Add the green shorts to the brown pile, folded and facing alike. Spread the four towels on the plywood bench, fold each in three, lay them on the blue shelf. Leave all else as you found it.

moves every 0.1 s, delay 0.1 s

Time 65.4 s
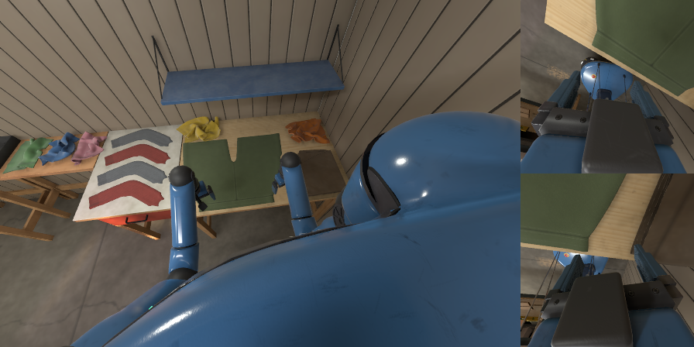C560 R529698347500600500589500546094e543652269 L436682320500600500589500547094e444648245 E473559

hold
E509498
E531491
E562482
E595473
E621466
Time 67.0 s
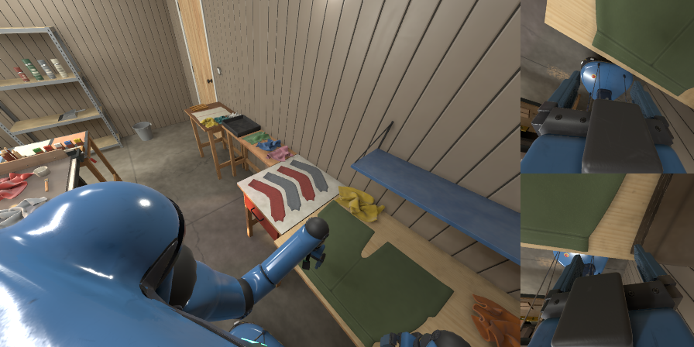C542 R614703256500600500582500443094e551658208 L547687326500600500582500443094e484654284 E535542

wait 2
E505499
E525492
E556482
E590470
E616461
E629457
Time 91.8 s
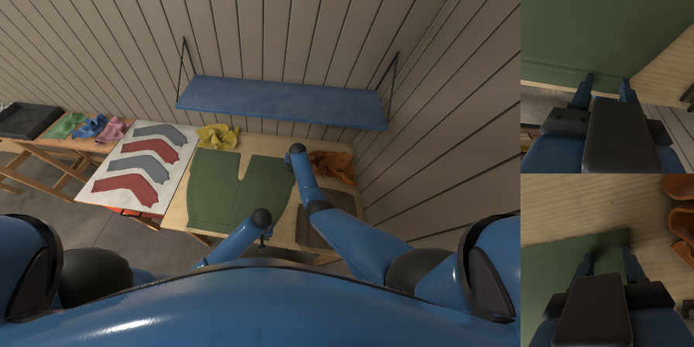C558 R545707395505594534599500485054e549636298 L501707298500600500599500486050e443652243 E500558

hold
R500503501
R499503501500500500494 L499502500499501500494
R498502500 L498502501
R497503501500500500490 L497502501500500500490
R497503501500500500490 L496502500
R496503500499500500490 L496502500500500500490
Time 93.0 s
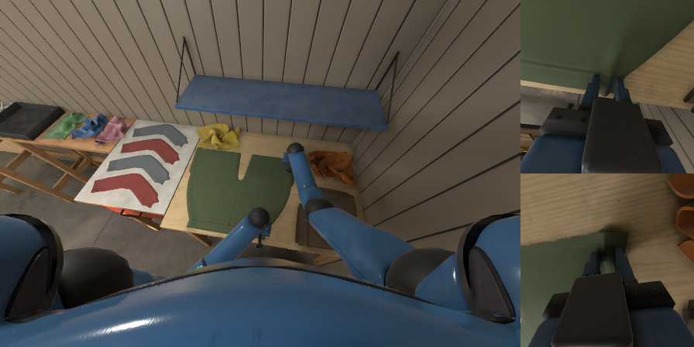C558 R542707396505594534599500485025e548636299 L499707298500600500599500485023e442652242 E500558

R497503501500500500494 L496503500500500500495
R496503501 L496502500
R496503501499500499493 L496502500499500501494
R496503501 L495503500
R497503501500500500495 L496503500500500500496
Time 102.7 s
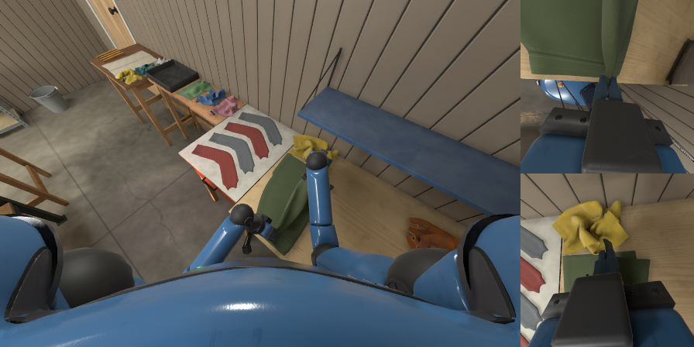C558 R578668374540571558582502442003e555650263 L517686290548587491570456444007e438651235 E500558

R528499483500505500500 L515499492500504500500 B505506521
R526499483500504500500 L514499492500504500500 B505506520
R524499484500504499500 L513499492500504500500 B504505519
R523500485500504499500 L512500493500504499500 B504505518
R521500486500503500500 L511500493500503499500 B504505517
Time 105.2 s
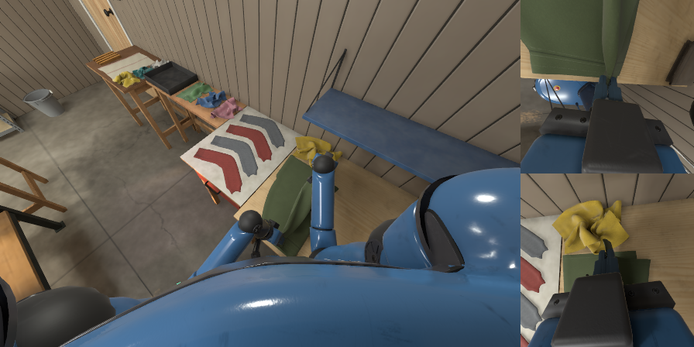C558 R564668381531571564589501455003e548652268 L516685288549587499578456455007e442652225 E483558

hold
hold
hold
hold
hold
hold
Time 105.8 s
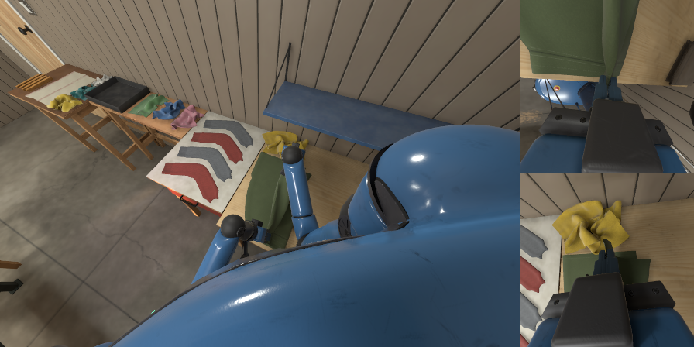C558 R542668388521571567595501468003e543652274 L508685290549587506583456467007e444652217 E475558

hold
R497502502499501499500 L499501501500500499500
R492505504498502497500 L497502502500501498500
R487507507497503495500 L494504503499502498500
R485509509497504494500 L492505504499502497500
R483510509496505493500 L492506505499501496500
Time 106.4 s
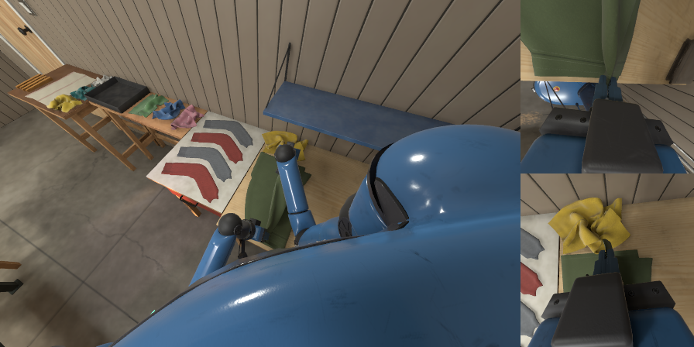C558 R536672392531572563593492463003e540651280 L505687292553585504581452466007e444652217 E475558

R483510509496505493500 L492506505499501496500
R483510509497505493500 L492506505499502496500
R484511508496504494500 L493506504499502496500
R484511508496504494500 L493507504499502496500
R484512508497504495500 L493507504500502496500
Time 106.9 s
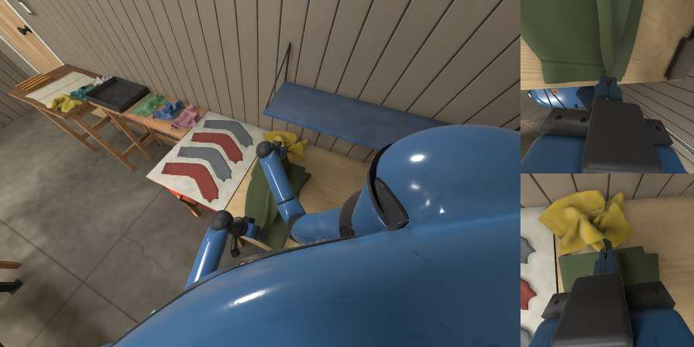C558 R528677396544571555588479457003e533648292 L501691294559581501576446464007e445652217 E475558

R485513507497504496500 L493507504500502496500
R486515507497504496500 L493508503499502496500
R486516507497503496500 L494508503499502496500
R487517506497503497500 L494508503499502495500
R487518506498503498500 L494509503499502495500
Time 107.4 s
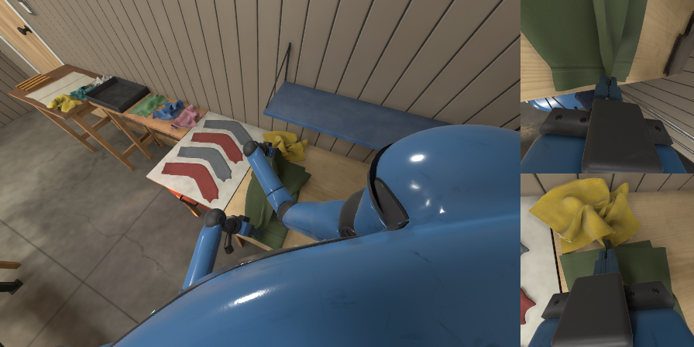C558 R520686400553570547582470452003e526644301 L498695296565576497569439462007e446652219 E475558

R488518506498503498500 L494509503499502496500
R489519505497503498500 L494509503499502496500
R489519505497502499500 L494509502499501496500
R490520505498502499500 L495509502499501496500
R491520504498501499500 L496509502499501496500
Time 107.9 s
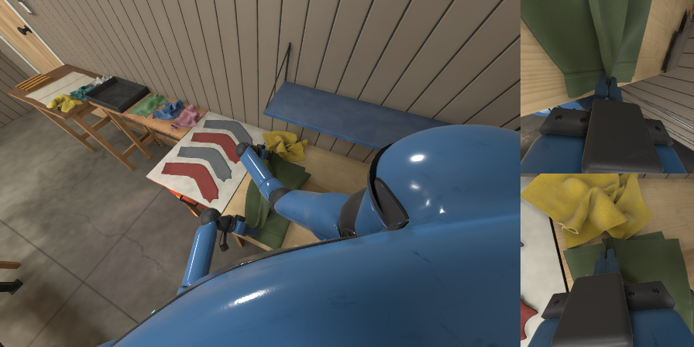C558 R514697403558570541578464449003e518637311 L495701297571570494563433461007e447652222 E475558

R493516503497501500500 L497507501499501497500
R495511502498501500500 L497505501499500499500
R497505501
L500501500
hold
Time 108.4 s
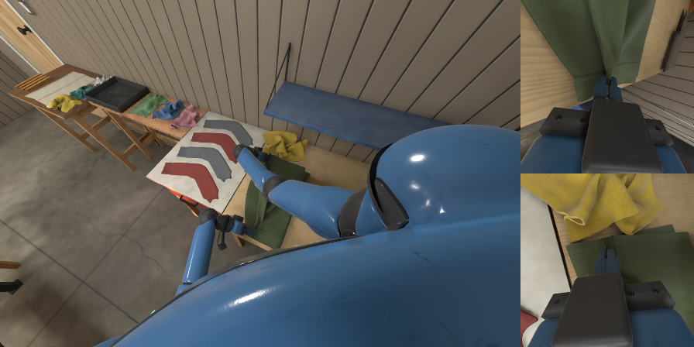C558 R511702404559570539578462449003e514632317 L494703298573568493561430462007e447652223 E475558

hold
R500500500
hold
R498500501
R495500501501499500500
R491500502503498500500
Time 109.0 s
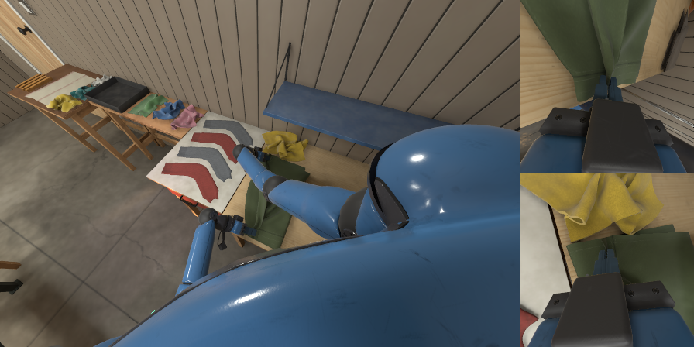C558 R511702404559571539578462450003e514631317 L494703298573568493561431462007e447652223 E475558

R489501502504499500500
R488501503504499500500
R488501503504499499500
R490500503503499500500
R494500502502499500500
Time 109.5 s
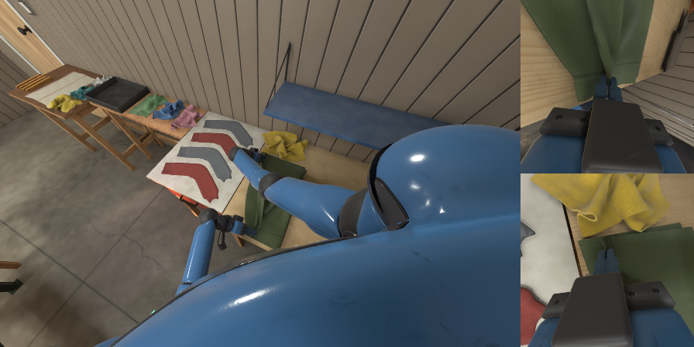C558 R505703405559567545579465449003e510628319 L494703298573568493561431462007e447652223 E475558

R497500501
hold
hold
hold
R500499500500500500507 L500499499500501499503
R500499500500500500517 L500498499500501499513
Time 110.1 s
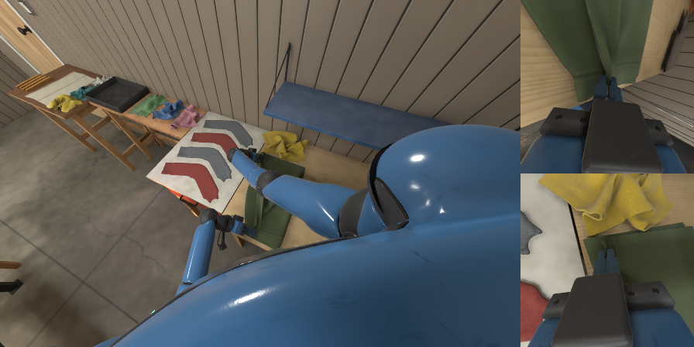C558 R503703406559567546579466449003e509627319 L494703298573568493561430462007e447652223 E475558

R500498501 L500498500
R500498501500500500527 L500498500500500500523
R500498500 L500498500
L500498500
hold
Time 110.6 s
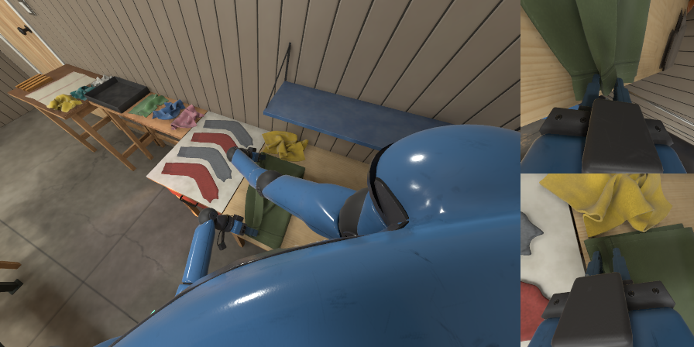C558 R503702406559567546579466449030e509628319 L494702298574567492560430461030e447652223 E475558

R500499500
hold
hold
hold
R499499499501500501500 L497500501500499504500
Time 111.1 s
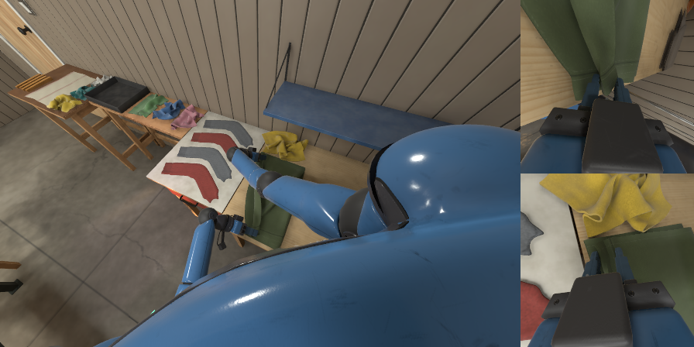C558 R503702406559567546579466449030e509628319 L494702298574567492560430461030e447652223 E475558

R498497499 L495500503501499507500
R496495498501499502500 L493501504503499511500
R495494497501499503500 L490501505504499514500
R496492496501499503500 L488501506504499515500
R497490494501499504500 L487501506504499516500
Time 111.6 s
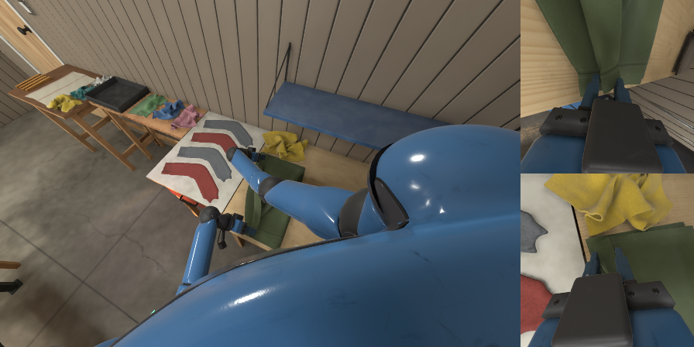C558 R502700405555568548581470449030e512633314 L490703300560580497573444460030e447652223 E475558

R499487488500499505500 L485501507503499515500
R502483483498498507503 L484501508502499514500
R505481480498498507500 L484501508502500512500
R507482480498499507504 L485500507501500509500
R510485479497499507500 L487498506501500507500
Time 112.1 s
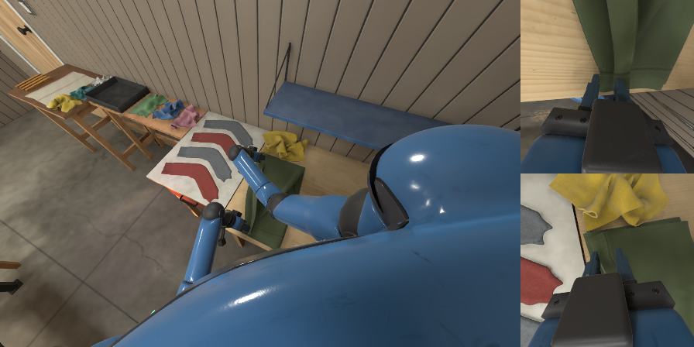C558 R502691396545575548585479453034e521643301 L481703304537593501585466458030e447652225 E475558

R513487479497499506500 L489496505501500505503
R515489479498500505500 L492495504501500504500
R516490479498500505500 L493495504501500504500
R518491478498500504500 L494494503501500503500
R519492479498499504503 L495493503501499502500
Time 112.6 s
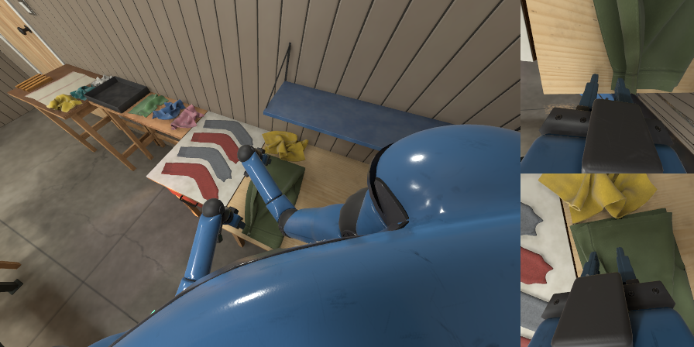C558 R511684383535582545588487455034e531649289 L476701307529596503587475458033e447652226 E475558

R519493479498499504500 L495492503501499502500
R519493479498500504500 L495492503501500502503
R519494480498500504500 L496493503
R519494480498500504500 L496493503501500501500
R520494479498500503500 L496492503501500502500
